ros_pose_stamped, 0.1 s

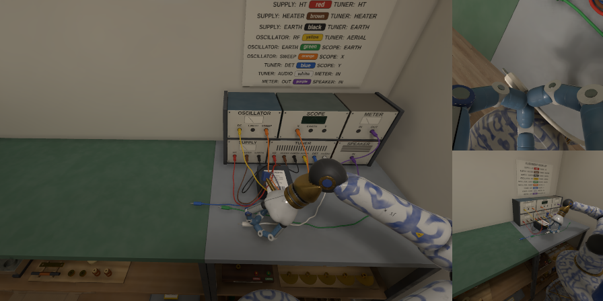R 344 80 94, 2 56 -83, 0 -83 -56, 2, tips 0 -9 129, 9 3 132, -8 2 132. Base. Head 1 39. Camera 26 153 622, 78 2 -63, 2 -100 0
pose: {position: {x: 0.3440, y: 0.0798, z: 0.0942}, orientation: {x: -0.957, y: 0.001, z: -0.009, w: 0.291}}
gripper: {position: 0.0015}
thumb: {thumb_x: 0.0000, thumb_y: -0.0092, thumb_z: 0.1294}
index: {index_x: 0.0086, index_y: 0.0028, index_z: 0.1315}
middle: {middle_x: -0.0077, middle_y: 0.0020, middle_z: 0.1317}
base: {forward: 0.0000, left: 0.0000, turn_left: 0.000}
head: {pan: 0.020, tilt: 0.680}

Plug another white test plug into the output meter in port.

pose: {position: {x: 0.3499, y: 0.0409, z: 0.1401}, orientation: {x: -0.951, y: 0.080, z: -0.033, w: 0.297}}
gripper: {position: 0.0000}
thumb: {thumb_x: 0.0000, thumb_y: -0.0042, thumb_z: 0.1274}
index: {index_x: -0.0033, index_y: -0.0021, index_z: 0.1233}
middle: {middle_x: 0.0053, middle_y: -0.0030, middle_z: 0.1227}
head: {pan: 0.020, tilt: 0.682}
